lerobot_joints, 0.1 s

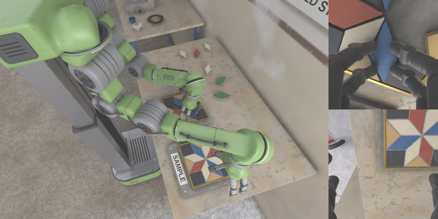R joints 45 -6 83 35 121 147 -14, 401 -517 191, 0 0 -100, 0 100 0, 126, tips 18 -74 147, 18 74 147, -18 74 147, -18 -74 147. L joints -46 17 20 68 132 131 23, 415 -151 43, 0 0 -100, 91 41 0, 14, tips 19 15 146, 18 -15 146, -18 -15 146, -18 17 147. Torso joints 796. Base. Camera 176 -620 867, 11 54 -83, 96 -29 -6
{"right_j1.pos": 44.8, "right_j2.pos": -5.9, "right_j3.pos": 83.3, "right_j4.pos": 34.7, "right_j5.pos": 120.6, "right_j6.pos": 147.0, "right_j7.pos": -14.2, "right_grip.pos": 100, "right_thumb_x.pos": 18.4, "right_thumb_y.pos": -73.9, "right_thumb_z.pos": 146.7, "right_index_x.pos": 18.4, "right_index_y.pos": 73.7, "right_index_z.pos": 146.7, "right_middle_x.pos": -18.4, "right_middle_y.pos": 73.7, "right_middle_z.pos": 146.7, "right_ring_x.pos": -18.4, "right_ring_y.pos": -73.7, "right_ring_z.pos": 146.7, "left_j1.pos": -46.2, "left_j2.pos": 16.6, "left_j3.pos": 19.7, "left_j4.pos": 67.8, "left_j5.pos": 132.2, "left_j6.pos": 131.2, "left_j7.pos": 22.5, "left_grip.pos": 11, "left_thumb_x.pos": 18.8, "left_thumb_y.pos": 15.2, "left_thumb_z.pos": 145.9, "left_index_x.pos": 18.4, "left_index_y.pos": -15.2, "left_index_z.pos": 146.4, "left_middle_x.pos": -18.4, "left_middle_y.pos": -14.9, "left_middle_z.pos": 146.3, "left_ring_x.pos": -18.4, "left_ring_y.pos": 17.4, "left_ring_z.pos": 147.0, "t1.pos": 795.7, "forward.pos": 0.0, "left.pos": 0.0, "turn_left.pos": 0.0}

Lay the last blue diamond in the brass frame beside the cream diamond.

{"right_j1.pos": 44.8, "right_j2.pos": -5.9, "right_j3.pos": 83.3, "right_j4.pos": 34.7, "right_j5.pos": 120.6, "right_j6.pos": 147.0, "right_j7.pos": -14.2, "right_grip.pos": 100, "right_thumb_x.pos": 18.4, "right_thumb_y.pos": -73.8, "right_thumb_z.pos": 146.7, "right_index_x.pos": 18.4, "right_index_y.pos": 73.6, "right_index_z.pos": 146.7, "right_middle_x.pos": -18.4, "right_middle_y.pos": 73.6, "right_middle_z.pos": 146.7, "right_ring_x.pos": -18.4, "right_ring_y.pos": -73.6, "right_ring_z.pos": 146.7, "left_j1.pos": -46.2, "left_j2.pos": 16.5, "left_j3.pos": 19.7, "left_j4.pos": 67.9, "left_j5.pos": 132.1, "left_j6.pos": 131.4, "left_j7.pos": 22.7, "left_grip.pos": 18, "left_thumb_x.pos": 18.8, "left_thumb_y.pos": 20.2, "left_thumb_z.pos": 145.9, "left_index_x.pos": 18.4, "left_index_y.pos": -20.2, "left_index_z.pos": 146.4, "left_middle_x.pos": -18.4, "left_middle_y.pos": -19.9, "left_middle_z.pos": 146.3, "left_ring_x.pos": -18.4, "left_ring_y.pos": 20.4, "left_ring_z.pos": 146.0, "t1.pos": 795.7, "forward.pos": 0.2, "left.pos": 0.0, "turn_left.pos": 0.0}
